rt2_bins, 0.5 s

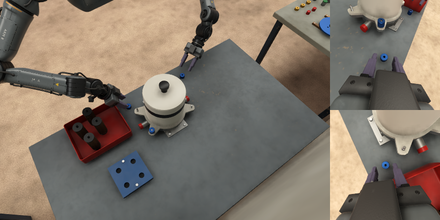R 349 -178 67, 17 46 -87, 93 -36 -1, 45. L 376 216 62, 22 -76 -62, -96 -28 0, 45. Base. Camera 913 -360 994, -38 30 -88, 63 78 -1

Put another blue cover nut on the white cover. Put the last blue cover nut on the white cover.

0 132 137 95 128 126 130 134 132 113 100 127 126 130 132 128 128 128
